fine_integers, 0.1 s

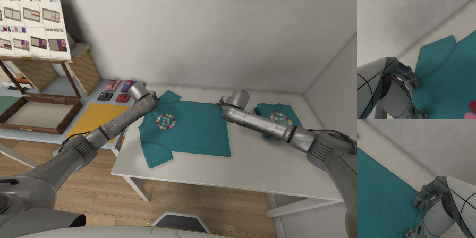R 739 -191 17, 3 0 -100, 100 1 3, 49, tips 13 18 134, 25 83 135, 6 84 135, -11 82 131. L 743 232 17, 3 0 -100, -100 -1 -3, 49, tips 13 -18 134, 25 -83 135, 6 -83 135, -11 -83 131. Base. Head 6 50. Camera 130 8 660, 63 7 -77, 10 -99 0
73930,-19140,1725,21980,22204,305,4914,1323,1795,13390,2458,8293,13528,639,8365,13521,-1118,8242,13141,74308,23156,1720,-22147,21973,-290,4941,1320,-1779,13402,2472,-8331,13538,631,-8350,13508,-1119,-8286,13133,0,0,0,1040,8809

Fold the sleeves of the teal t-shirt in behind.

73941,-19157,1274,21977,22160,364,2289,1479,3926,12987,2409,7203,13379,639,7749,13371,-1121,7823,13137,74301,23151,1351,-22140,21957,-332,2180,1475,-4012,12999,2373,-7141,13388,630,-7733,13408,-1122,-7866,13130,5,-4,0,1040,8809
